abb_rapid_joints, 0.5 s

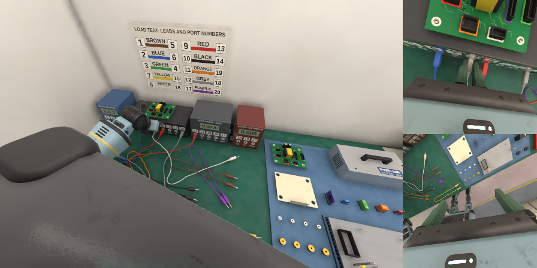R joints 129 43 -75 104 -61 115 -110, 378 -211 493, 0 0 -100, 0 -100 0, 110. L joints 21 43 -3 94 32 -69 22, 500 505 51, 51 15 -85, 27 -96 -1, 11. Torso joints 493. Base. Head 28 47. Camera 116 36 617, 60 31 -73, 46 -89 0
T_ROB_R: MoveAbsJ [129.4,42.7,-75.5,103.6,-61.5,115.2,-110.2], vmax, fine, tool0;
T_ROB_R: g_MoveTo 110.0;
T_ROB_L: MoveAbsJ [21.2,43.5,-2.7,94.4,32.1,-69.5,21.5], vmax, fine, tool0;
T_ROB_L: g_MoveTo 10.8;
Set_torso [493.5];
Set_base [0.0,0.0,0.0];
Set_head [27.5,47.1];

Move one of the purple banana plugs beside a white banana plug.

T_ROB_L: MoveAbsJ [20.9,43.8,-2.3,95.4,32.5,-70.5,21.8], vmax, fine, tool0;
T_ROB_L: g_MoveTo 23.8;
Set_base [-0.2,0.0,0.0];
